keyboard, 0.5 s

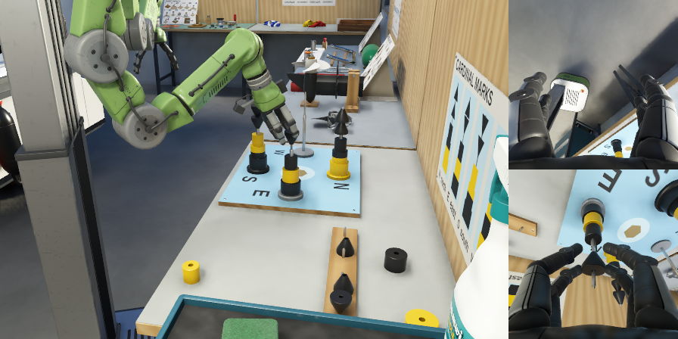R 75 399 1152, 40 91 12, -29 0 96, 27, tips 18 -22 146, 18 22 147, -18 24 147, -18 -24 147. L -377 341 1764, 0 100 0, 91 0 42, 126, tips 18 74 147, 18 -74 147, -18 -74 147, -18 74 147. Base. Camera 598, -1 40 92, 100 1 0

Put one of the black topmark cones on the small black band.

R> f14 middle 0 -3 -1 ring 0 2 -1
